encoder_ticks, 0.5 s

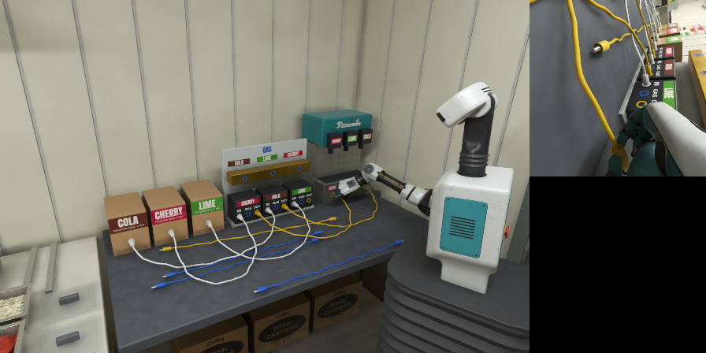R joints 27 46 82 70 -62 -88, 590 -481 47, 58 -27 -77, 42 91 0, 3, tips 19 34 106, 19 59 108, 7 45 62, -11 43 56, -22 42 51. Torso joints 297. Base. Camera -49 999 753, 56 -75 -35, -80 -60 0
2359,2567,2983,2847,1338,1052,3,19,34,106,19,59,108,7,45,62,-11,43,56,-22,42,51,297,0,0,2048

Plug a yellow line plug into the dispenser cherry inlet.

2427,2537,2904,2840,1275,1006,0,20,50,96,21,43,98,7,46,62,-11,43,55,-22,42,51,298,0,0,2048
